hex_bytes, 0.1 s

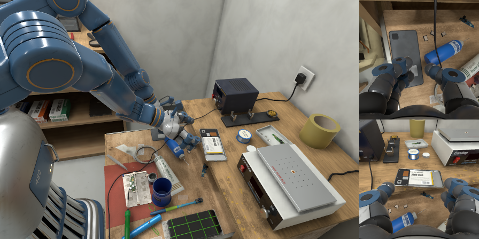R 80 492 505, 90 42 7, 8 -1 -100, 85, tips 0 -55 116, 15 53 117, -16 53 117. L -17 593 632, 48 87 -14, 14 -23 -96, 19, tips 0 21 116, 15 -20 117, -15 -20 118. Camera 660, 6 66 75, 100 -8 0

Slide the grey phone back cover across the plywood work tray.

80080080080080080040C8008008008008008008008008008767A782C800800800D6A800800800800800800800800800
